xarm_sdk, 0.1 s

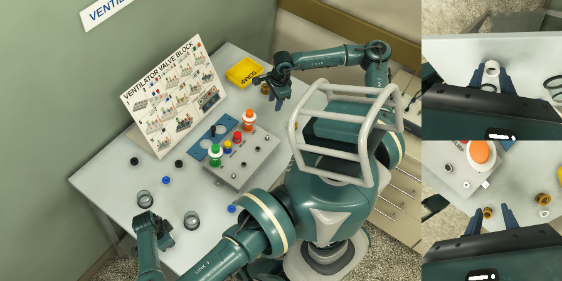R 441 -202 151, 0 0 -100, 97 -26 0, 41. L 277 395 23, 0 -26 -97, 100 0 0, 33. Base. Camera -213 564 1299, 47 -33 -82, -59 -81 -1
right.set_servo_cartesian([441.5, -202.0, 150.8, 179.9, -0.1, 74.9])
right.set_gripper_position(320)
left.set_servo_cartesian([276.6, 394.8, 22.7, -179.8, 14.9, 89.8])
left.set_gripper_position(252)
base.move(0.0, 0.0, 0.0)

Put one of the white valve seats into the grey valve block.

right.set_servo_cartesian([441.3, -202.1, 150.9, 179.9, -0.1, 74.9])
left.set_servo_cartesian([278.1, 390.0, 54.7, -179.8, 14.9, 89.3])
left.set_gripper_position(230)
base.move(-0.1, 0.0, 0.0)
